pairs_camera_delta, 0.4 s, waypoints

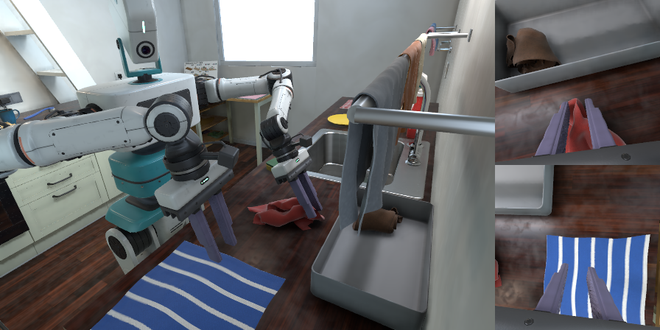R -47 152 538, 26 86 44, -58 50 -64, 33. L 188 128 815, 45 89 10, -60 39 -70, 28. Base. Camera 1444, -6 -90 -44

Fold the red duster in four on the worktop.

R: position x=+0 y=+0 z=+0 | L: position x=-2 y=-7 z=-3 rotation rx=-0.1 ry=+0.0 rz=+0.0 grip=+5 | base forward=+0 left=+0 turn_left=+0.0
